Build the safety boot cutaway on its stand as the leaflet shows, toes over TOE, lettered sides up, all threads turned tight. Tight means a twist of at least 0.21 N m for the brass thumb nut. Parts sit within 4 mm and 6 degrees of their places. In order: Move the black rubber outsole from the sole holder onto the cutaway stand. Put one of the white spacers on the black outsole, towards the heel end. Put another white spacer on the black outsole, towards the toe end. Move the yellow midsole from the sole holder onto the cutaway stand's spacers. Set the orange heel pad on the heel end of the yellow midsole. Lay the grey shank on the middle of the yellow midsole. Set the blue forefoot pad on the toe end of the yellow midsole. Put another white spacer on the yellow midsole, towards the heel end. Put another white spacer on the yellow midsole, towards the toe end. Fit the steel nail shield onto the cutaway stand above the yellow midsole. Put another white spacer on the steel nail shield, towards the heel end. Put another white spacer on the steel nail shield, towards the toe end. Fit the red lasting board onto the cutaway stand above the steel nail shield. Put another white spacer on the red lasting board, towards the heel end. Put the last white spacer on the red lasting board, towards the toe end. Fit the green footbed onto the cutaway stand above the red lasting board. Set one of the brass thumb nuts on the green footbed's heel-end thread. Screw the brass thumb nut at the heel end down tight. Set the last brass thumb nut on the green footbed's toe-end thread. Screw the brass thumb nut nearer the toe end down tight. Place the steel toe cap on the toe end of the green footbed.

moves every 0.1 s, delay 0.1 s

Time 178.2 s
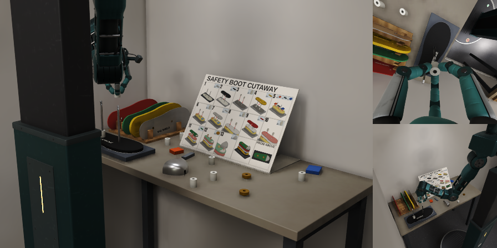C516 R442592689500600500423500436016t500484652i514508652m486508652e445561620

R500508501i488491493
R501515501i488491493
R501519500i488491493
R501519500i488491493
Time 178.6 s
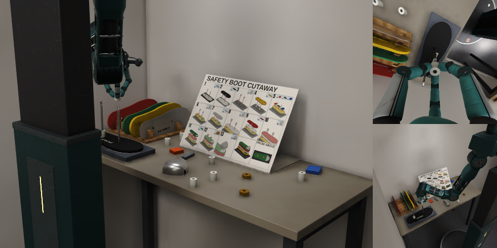C516 R442596689500600500423500436016t500484652i514508652m486508652e445561619

R500516500i488491493
R500511500i488491493
R500506500i488491493
Ri488491493m513492493
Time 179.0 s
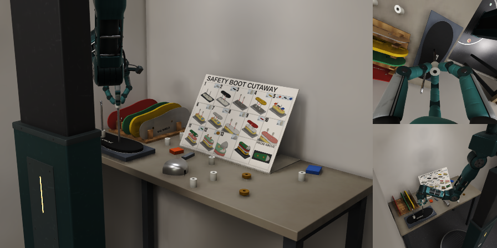C516 R442602689500600500423500436016t500484652i514508652m486508652e446562617

Ri488491493m513492493
Ri488491493m513492493
R500501500i489492494m511493494
R500509500499500501500t500508496i491493495m510494495
R500519500497500503500t500507497i493493496m508495496
R501526501493500508500t500506497i494494496m507495496
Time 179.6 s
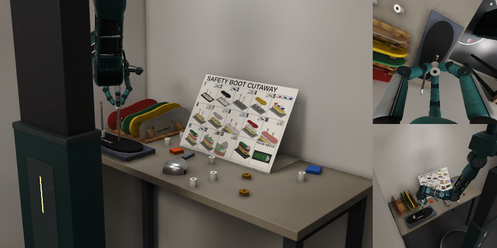C516 R442604689500600500423500436016t500484652i514508652m486508652e446562617

R502528502490500513500i494494497m506496497
R503529502487500517500t500505498i495495497m506496497
R503529502486500517500i495495497m506496497
R502527502487500515500i495495497m505496497
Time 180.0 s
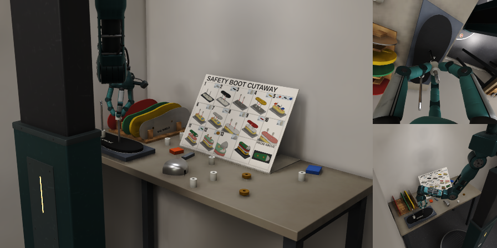C516 R442615690484598486425479438017t500484652i515509653m486508653e449561621

R502525501489500513500t500504498i495495497
R501523500491500511500i494495497
R501523500493500509500t500503499i494495497
R500524499i494495497
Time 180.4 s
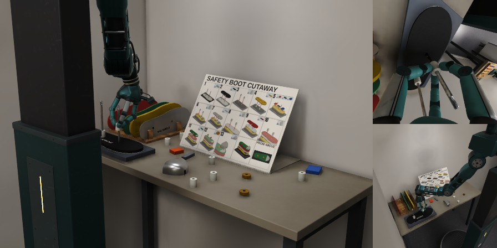C516 R443625690465589471431455443017t500485651i516509653m486508653e453556632

R500525498499500502500i494494497m505498498
R499521498i493494496
R499515498i493494496m505498498
R499508498i493494496
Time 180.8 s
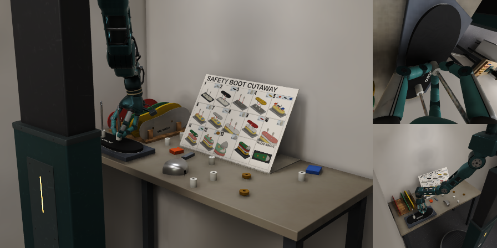C516 R443634690461586468434449445017t500484651i516509653m486508653e454552637

R499504498i493494496
Ri493494496m505498497
Rt500502500i493494496m505498498
Ri495496497m504499498
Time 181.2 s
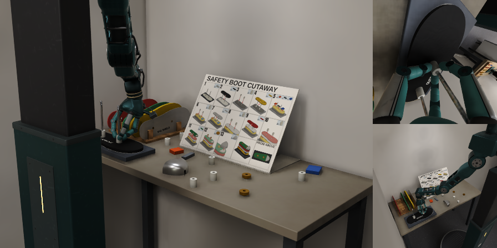C516 R443636690461586468433450445017t500484651i516509653m486508653e454551638

Rt500501500i498499499m501500500
Rt500500499i501500500m499500500
Rt500499500m499501500
Rt500498500i501501500m498501500
Rt500497500i502501500m498501500
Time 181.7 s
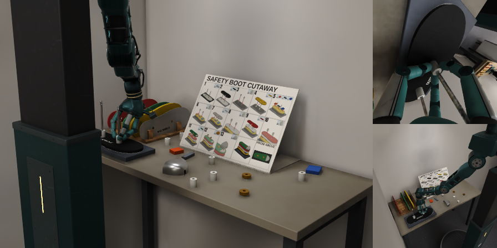C516 R443636690461586468433450445020t500483651i518510654m485509653e454551638

Rt500494500i505503499m494504500
Rt500489500i506503499m492504499
Rt500489501m494504500
Rt500490502
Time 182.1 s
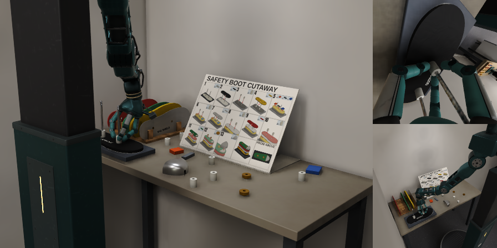C516 R442637689461586468434450445030t500478651i522512653m480512653e454551638

Rt500491502
Rt500491503
R502499501t500490503
R505491504
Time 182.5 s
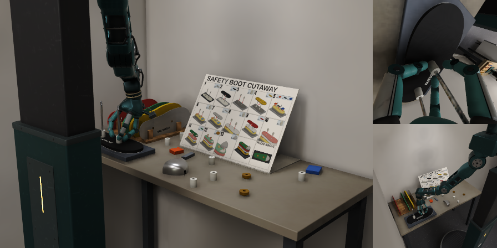C516 R442636689461586468434450445037t500474651i524514653m477514653e454551638

R510482508t500491503
R513474513501502500500t500497502
R515469516502505501500t500505500
R515470521505515504500t500507499
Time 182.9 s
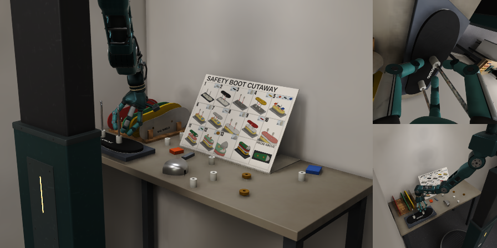C516 R446628693461587469432450446043t500465654i524514653m477514653e455552638

R513474528509526508500
R511477534512536511500t500503499
R509477538514541513500
R506477538514542514500
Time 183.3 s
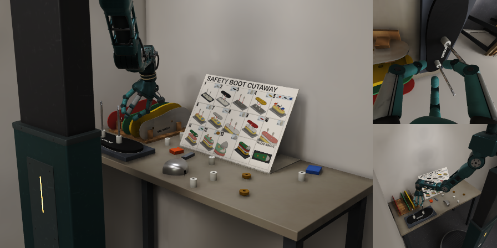C516 R451617706445583500421448468039t500472653i524514653m477514653e460553636

R504477537514542516500
R502476536513541518500
R501475534513541520500
R500475531512541521500
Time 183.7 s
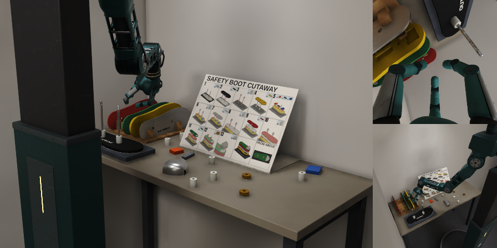C516 R452607723442565549427432503039t500472653i524514653m476514653e462556630

R498476527511540523500
R496477523510539525500
R495480518509538527500
R495484513508537529500
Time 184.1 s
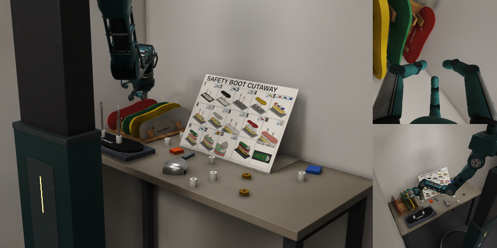C516 R452597734463538585461411523039t500472653i524514653m476514653e459559625

R494488509507536531500
R493492504506535532500
R493497499505534533500
R494502495503533534500
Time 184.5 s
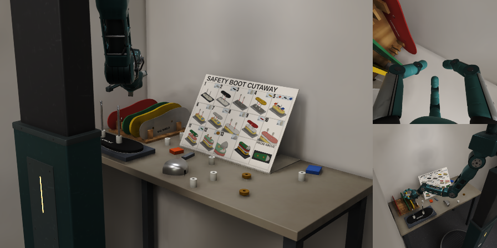C516 R450592738493522597508403523039t500472653i524514653m476514653e455561620

R496506493502533534500
R500509492502532535500
R503511491502532535500
R509512491502532535500
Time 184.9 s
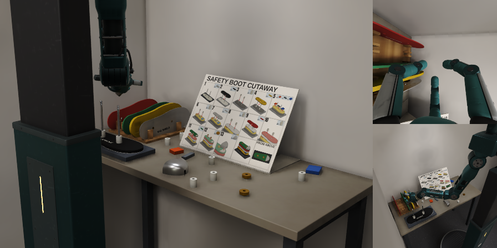C516 R450594735532525592563423499039t500472653i524514653m476514653e451563617

R513512492503532535500
R519510495504532535500
R524508497504531535500
R527506499505529533500
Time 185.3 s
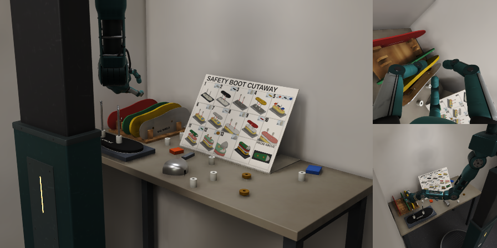C516 R455599732551540576583456467039t500472653i524514653m476514653e450562617

R527505501506526530500
R522503502505521524500
R515501501504514517500
R507500500502507508500
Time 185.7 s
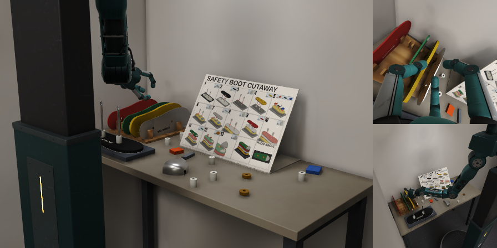C516 R466601732555560559575496434039t500472653i524514653m476514653e452561620

R502500500501503503500
hold
hold
R500500500
R500505500e500505500
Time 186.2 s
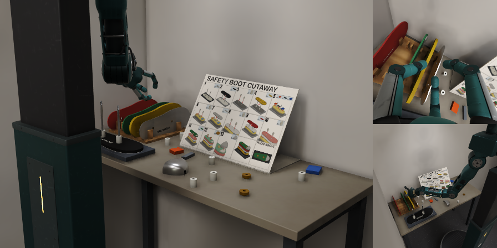C516 R467601732554562557572501430039t500472653i524514653m476514653e452561621

R500513500e500513500
R500521500e500520500
R500525500e500522500
R500527500e500522500
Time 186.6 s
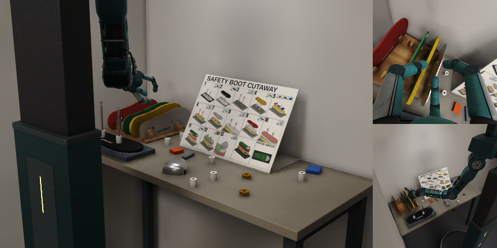C516 R467606732554561557572501430039t500472653i524514653m476514653e452565621

R500524500e500522500
R500519500e500522500
R500510500e500518499
hold
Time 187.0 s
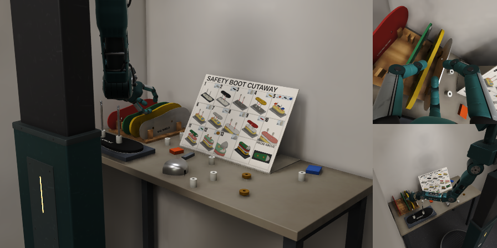C516 R467616732554561557572501430039t500472653i524514653m476514653e452574621

hold
hold
hold
R501501501t500501500i499500500m501499500
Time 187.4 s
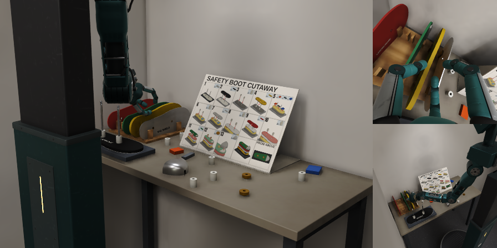C516 R467617732554561557572501430039t500472653i524514653m476514653e452577621

R501505504500500499500t500502499i497498499m503498499
R501510508t500509497i489493496m512493495
R502514509500500499500t500502499i498499499m502499499
R504516508t500507498i491495497m509495497
